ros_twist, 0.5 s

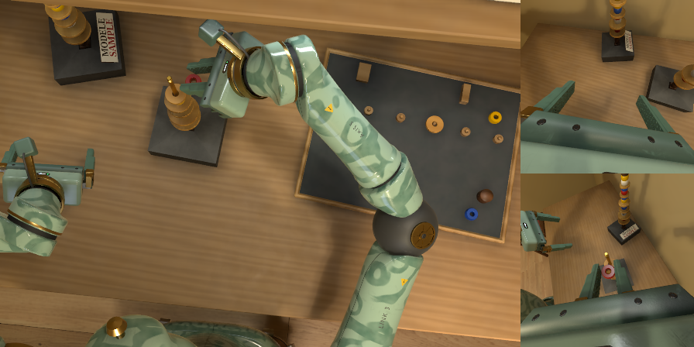R 619 11 331, 15 69 -71, 98 -20 1, 24. L 503 248 218, 64 24 -73, 8 -97 -24, 110. Base. Camera 323 -120 1154, 19 2 -98, 10 -100 0

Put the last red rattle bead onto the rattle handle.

right_twist: {linear: {x: 0.014, y: 0.072, z: -0.004}, angular: {x: 0.00, y: 0.00, z: 0.00}}
right_gripper: {position: 0.018}
left_twist: {linear: {x: 0.000, y: 0.000, z: 0.000}, angular: {x: 0.00, y: 0.00, z: 0.00}}
left_gripper: {position: 0.110}
cmd_vel: {linear: {x: 0.000, y: 0.000}, angular: {z: 0.000}}
